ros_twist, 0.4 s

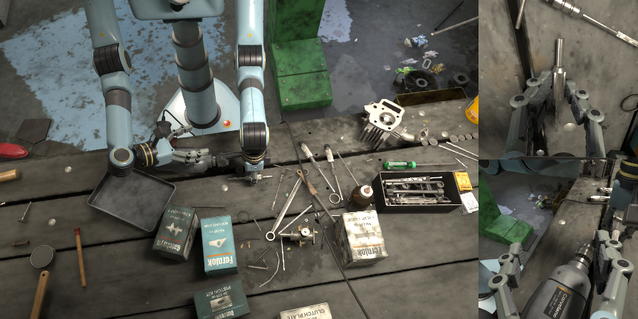R 548 60 122, -42 84 -34, 89 45 0, 85. L 628 221 15, 7 0 -100, 100 1 7, 16. Camera 1063 175 1019, -45 0 -90, 5 100 -2

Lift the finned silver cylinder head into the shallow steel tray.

right_twist: {linear: {x: 0.000, y: 0.000, z: 0.000}, angular: {x: 0.00, y: 0.00, z: 0.00}}
right_gripper: {position: 0.085}
left_twist: {linear: {x: 0.000, y: 0.000, z: -0.012}, angular: {x: 0.00, y: 0.03, z: 0.00}}
left_gripper: {position: 0.000}
